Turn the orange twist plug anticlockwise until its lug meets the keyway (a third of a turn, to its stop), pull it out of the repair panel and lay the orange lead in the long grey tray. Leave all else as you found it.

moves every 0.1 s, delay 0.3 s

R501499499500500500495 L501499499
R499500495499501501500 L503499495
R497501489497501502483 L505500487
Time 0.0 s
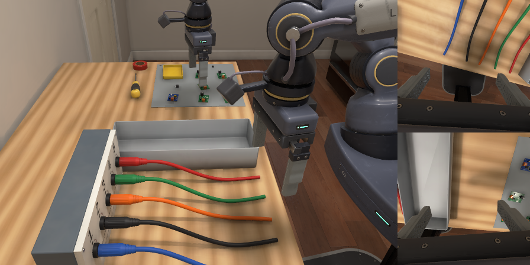C536 R499606457500600500477500597110e572516458 L530594348500600500477500597110e599510321

R492503476494503503500 L508500474
R486505463491505505469 L512499459
R482506454489506507500 L515499450
R481506450488506507483 L517499448
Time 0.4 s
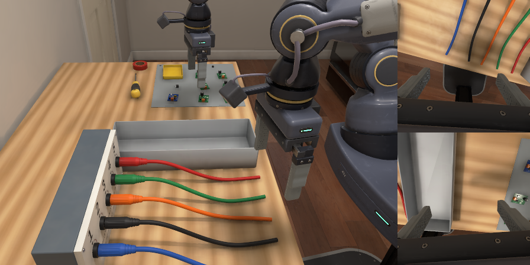C536 R498606454499600497478503597103e572516458 L531594345500600500477500597110e600509320

R481507449487506507500 L515500456
R480507448486506508485 L510500469
R480507450486507508500 L505500484
R479507450486507508489
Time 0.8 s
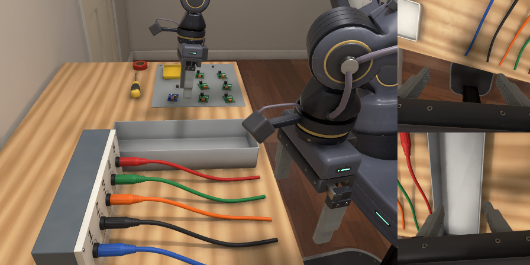C536 R490609435489598482485517598065e568518457 L537594325500600500476500597110e608508312

R479507451487507507500
R480507451487507507500 L501499500
R480507451487506508500
R479508450486506508500
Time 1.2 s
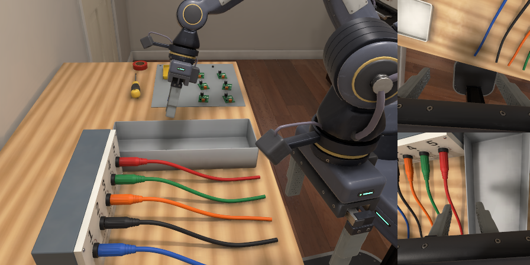C536 R482613414477591465492534594040e562521455 L539594319500600500477500597110e612508309

R479510453487507508500
R479511455487507508500
R483510465490505506500
R488509478493503504500
